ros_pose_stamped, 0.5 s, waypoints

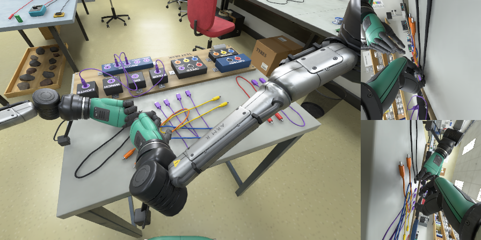R 417 50 53, 73 -38 -57, 49 87 5, 13, tips 15 27 124, 15 67 125, 6 43 74, -10 40 66, -21 39 60. L 511 142 10, 70 -46 -55, 52 85 -4, 0, tips 15 -39 122, 16 -60 125, 6 -44 63, -10 -41 57, -21 -41 52. Base. Head 0 40. Camera 161 0 401, 64 0 -77, 0 -100 0
right_pose: {position: {x: 0.4165, y: 0.0505, z: 0.0530}, orientation: {x: 0.233, y: 0.853, z: -0.096, w: 0.456}}
right_gripper: {position: 0.0127}
right_thumb: {thumb_x: 0.0146, thumb_y: 0.0273, thumb_z: 0.1244}
right_index: {index_x: 0.0151, index_y: 0.0670, index_z: 0.1251}
right_middle: {middle_x: 0.0061, middle_y: 0.0430, middle_z: 0.0743}
right_ring: {ring_x: -0.0097, ring_y: 0.0404, ring_z: 0.0662}
right_little: {little_x: -0.0214, little_y: 0.0389, little_z: 0.0599}
left_pose: {position: {x: 0.5115, y: 0.1425, z: 0.0102}, orientation: {x: 0.231, y: 0.849, z: -0.147, w: 0.451}}
left_gripper: {position: 0.0000}
left_thumb: {thumb_x: 0.0146, thumb_y: -0.0386, thumb_z: 0.1222}
left_index: {index_x: 0.0158, index_y: -0.0604, index_z: 0.1247}
left_middle: {middle_x: 0.0063, middle_y: -0.0438, middle_z: 0.0635}
left_ring: {ring_x: -0.0096, ring_y: -0.0410, ring_z: 0.0571}
left_little: {little_x: -0.0215, little_y: -0.0411, little_z: 0.0516}
base: {forward: 0.0000, left: 0.0000, turn_left: 0.000}
head: {pan: 0.000, tilt: 0.697}

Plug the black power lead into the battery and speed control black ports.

right_pose: {position: {x: 0.4265, y: 0.0615, z: 0.0531}, orientation: {x: 0.233, y: 0.854, z: -0.097, w: 0.456}}
right_gripper: {position: 0.0126}
right_thumb: {thumb_x: 0.0146, thumb_y: 0.0267, thumb_z: 0.1244}
right_index: {index_x: 0.0149, index_y: 0.0666, index_z: 0.1250}
right_middle: {middle_x: 0.0060, middle_y: 0.0432, middle_z: 0.0747}
right_ring: {ring_x: -0.0097, ring_y: 0.0404, ring_z: 0.0659}
right_little: {little_x: -0.0212, little_y: 0.0389, little_z: 0.0600}
left_pose: {position: {x: 0.5195, y: 0.1582, z: 0.0356}, orientation: {x: 0.231, y: 0.851, z: -0.144, w: 0.449}}
left_thumb: {thumb_x: 0.0156, thumb_y: -0.0449, thumb_z: 0.1203}
left_index: {index_x: 0.0170, index_y: -0.0501, index_z: 0.1216}
left_middle: {middle_x: 0.0063, middle_y: -0.0448, middle_z: 0.0624}
left_ring: {ring_x: -0.0102, ring_y: -0.0436, ring_z: 0.0556}
left_little: {little_x: -0.0213, little_y: -0.0417, little_z: 0.0509}
base: {forward: 0.0000, left: 0.0001, turn_left: 0.000}
head: {pan: 0.003, tilt: 0.695}
